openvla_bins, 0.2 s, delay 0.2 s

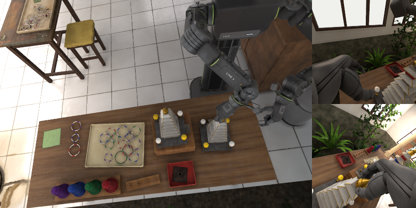R 315 69 970, 14 40 90, -88 47 -8, 19, tips 13 23 105, 20 55 105, 5 55 105, -9 36 47, -18 35 43. L 479 69 958, -53 36 76, -2 -91 42, 28, tips 12 -11 104, 12 -67 105, 5 -36 62, -8 -34 55, -18 -33 50. Base. Camera 2073, -14 -41 -90

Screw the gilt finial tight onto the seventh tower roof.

128 127 128 121 113 92 79 128 127 128 128 129 128 128 130 128 128 128 128 128 128 128 128 128 128 128 128 128 90 128 128 128 128 128 128 128 128 128 128 128 128 128 128 128 128 128 128
